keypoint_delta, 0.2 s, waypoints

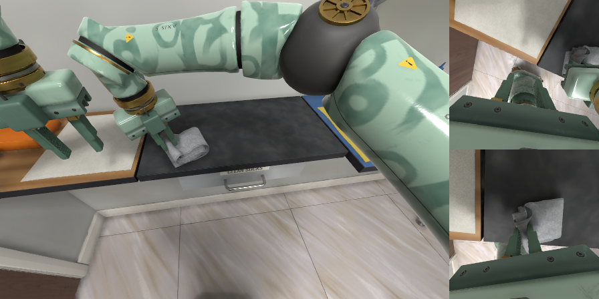R -141 291 284, 15 98 10, 82 -18 54, 14. L -257 212 195, 0 100 0, 94 0 33, 42. Base. Head -8 48. Camera 1186, 0 74 67, 100 0 0

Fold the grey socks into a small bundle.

R501498500488502494511497508 L500500500 B500500500
